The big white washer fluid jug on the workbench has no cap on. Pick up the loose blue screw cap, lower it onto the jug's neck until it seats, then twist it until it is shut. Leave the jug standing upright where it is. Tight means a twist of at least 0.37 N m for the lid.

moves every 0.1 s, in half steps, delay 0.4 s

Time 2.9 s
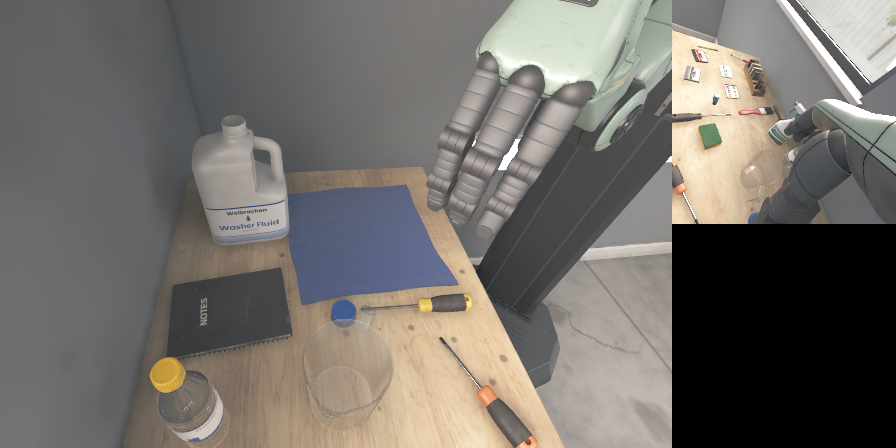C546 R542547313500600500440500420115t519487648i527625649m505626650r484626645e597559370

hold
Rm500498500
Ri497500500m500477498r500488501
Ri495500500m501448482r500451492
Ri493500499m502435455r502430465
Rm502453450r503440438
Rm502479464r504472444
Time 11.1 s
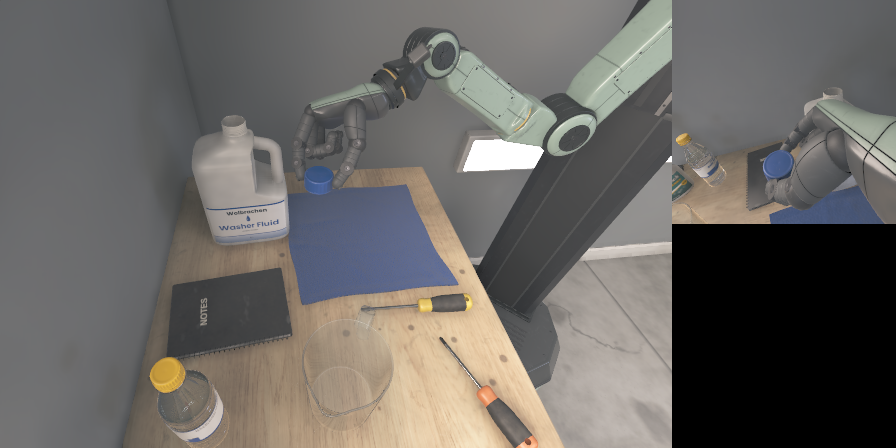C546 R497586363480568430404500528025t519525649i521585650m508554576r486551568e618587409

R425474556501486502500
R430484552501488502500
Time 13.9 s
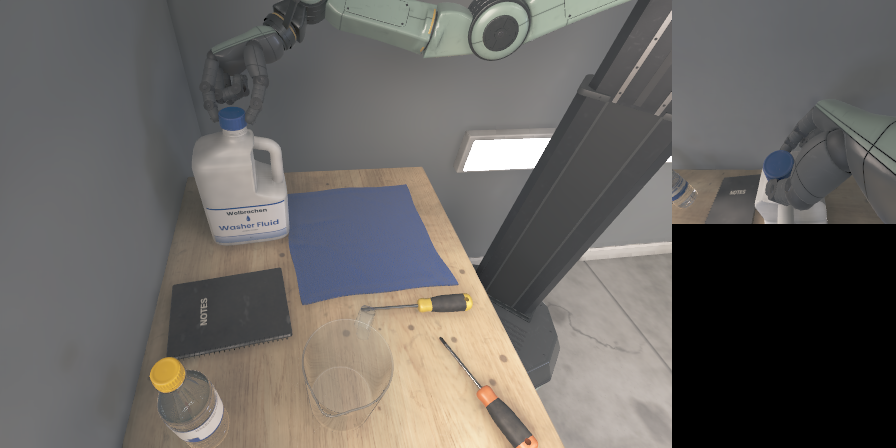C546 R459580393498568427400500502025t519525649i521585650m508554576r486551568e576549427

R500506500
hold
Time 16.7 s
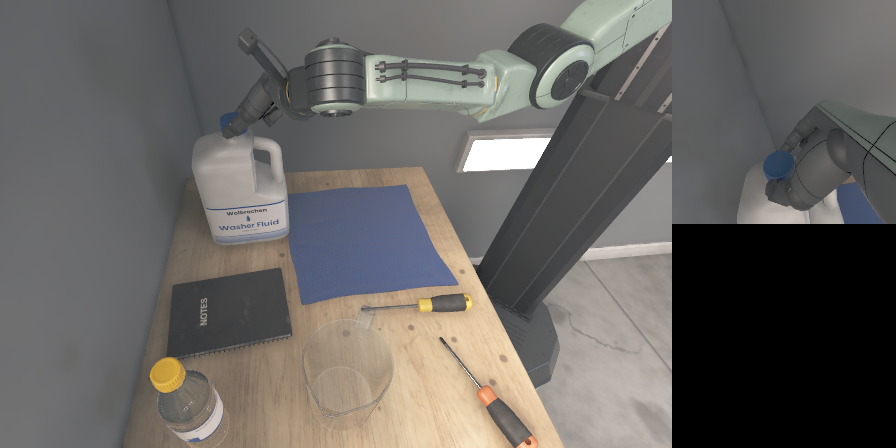C546 R461583391427568508512500599025t519524649i521584650m508554576r486551567e582551386

R496502502502498499500
R497500504500492500500t501499500
R498500505500482500500i500501500
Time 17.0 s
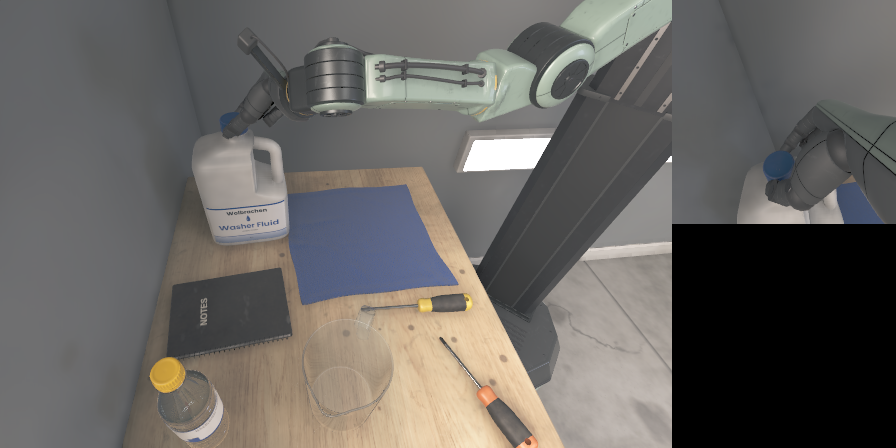C546 R461583391427568508512500599026t519524649i521584650m508554576r486551567e582551386

R499500507500472500500t500498500i500502500
R501498506499462503500t500494500i500508500m500499503r500499503
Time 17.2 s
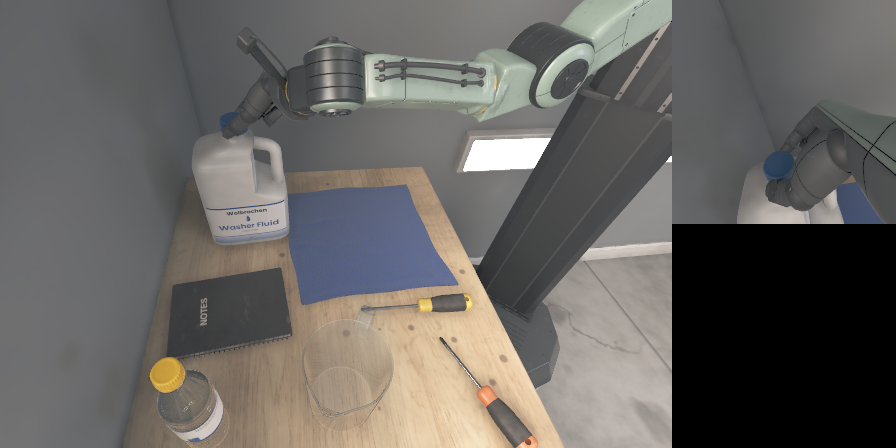C546 R461583391427568508512500599027t519523649i520585650m508554576r486551567e582551386

R500496509500454504500t500490500i500511500m500499507r500499506
R501496511500446504500t500493500i499508500m500500507r500499506
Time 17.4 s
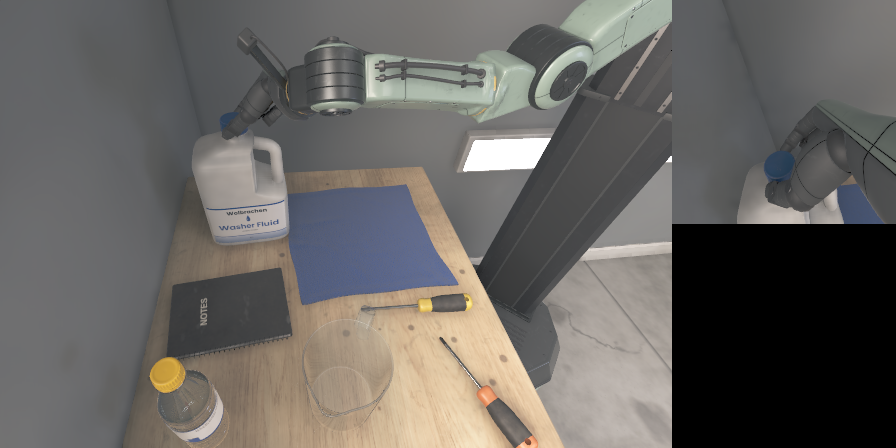C546 R460583391427568506509500600029t519522649i521586650m508554576r486551567e583552387

R499498512497442504500t500498500m500500507r500499507
R498498510497444504500t500502500m500500506r500499506
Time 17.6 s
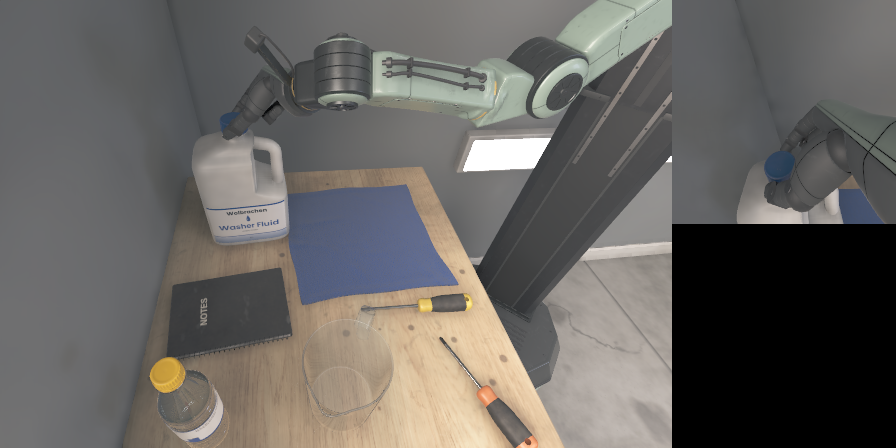C546 R460583392427568501502500600030t520522649i520586650m508554576r486551567e586558390

R496498509497446504500m500499505r500499505
R495500507497450504500t500502500
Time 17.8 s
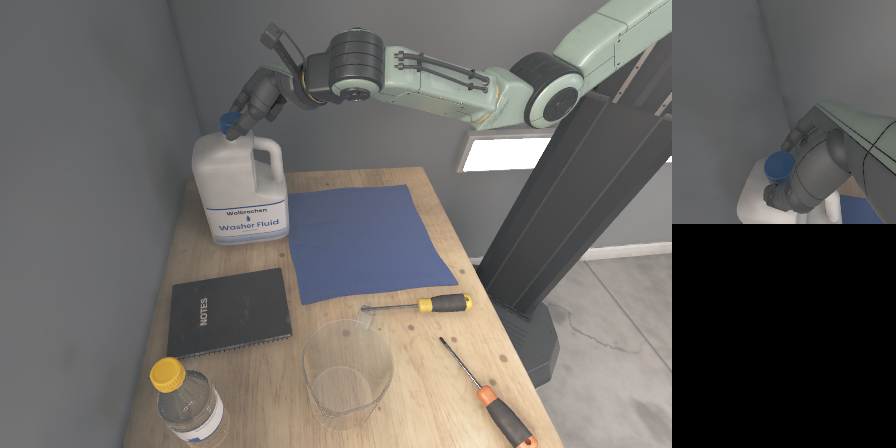C546 R460582392428568486482500598037t519517649i520593650m508553579r486550570e591565395

R496500506497452504500m500500502
R496500505496452502500
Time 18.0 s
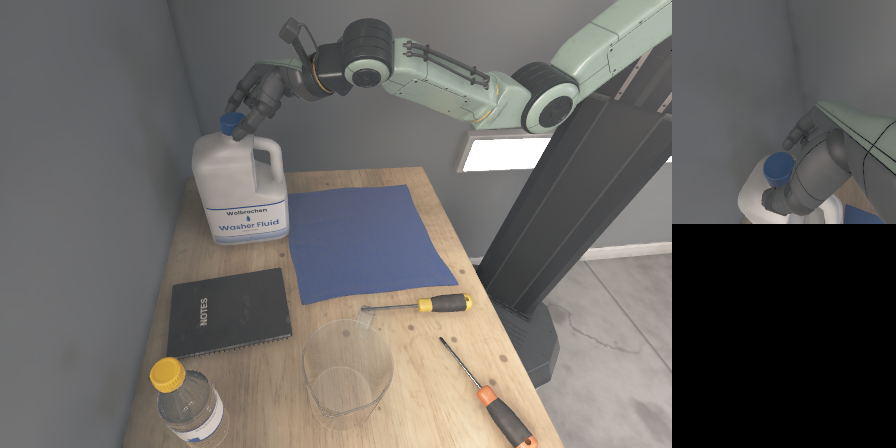C546 R460582392432567471461500592043t519513649i520597650m508553584r486550574e595571401

R494498505496454502500
R492498506496454502500
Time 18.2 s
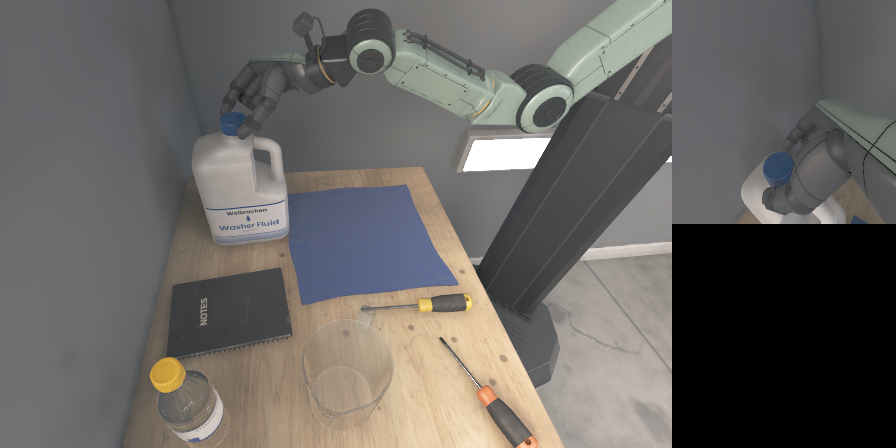C546 R460582393439566457443500582041t519515649i520597650m508553588r486549578e596573406

R492500506496452502500
R492498506496452502500
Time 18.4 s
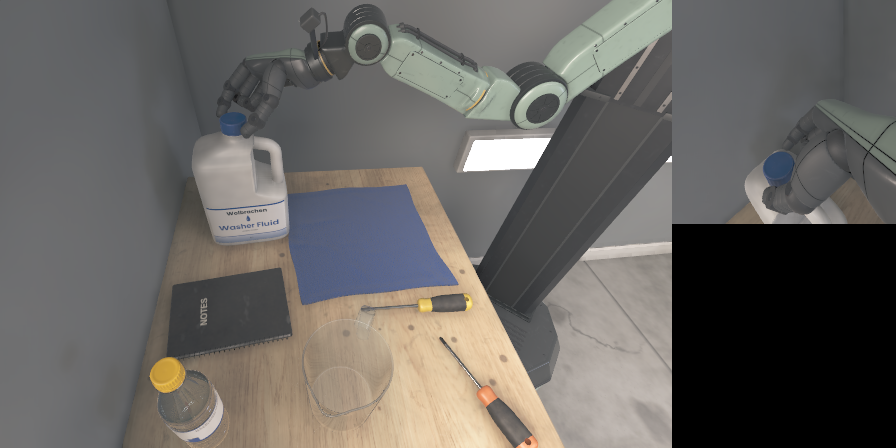C546 R460582393447565446429500570040t519516649i519597650m508552589r486549579e596573411

R493498504496456500500
R495500503496460500500
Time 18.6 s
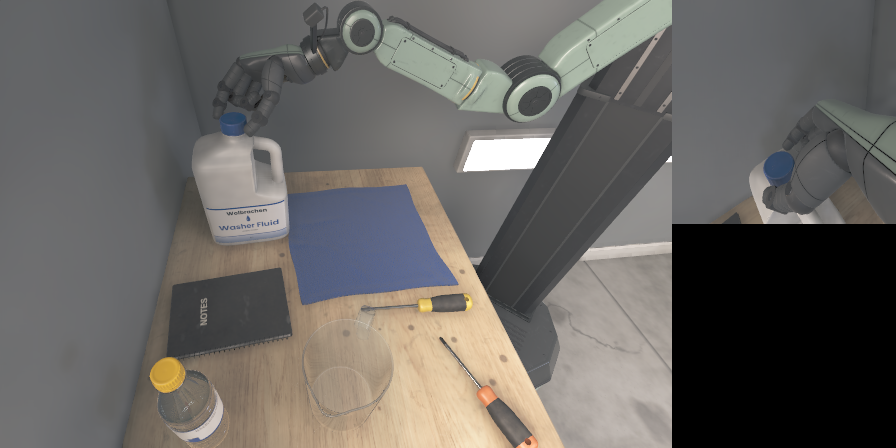C546 R460582393456565437418500557040t519516649i519597650m508553590r486549579e594572415

R496500502497466499500
R496498502498472501500
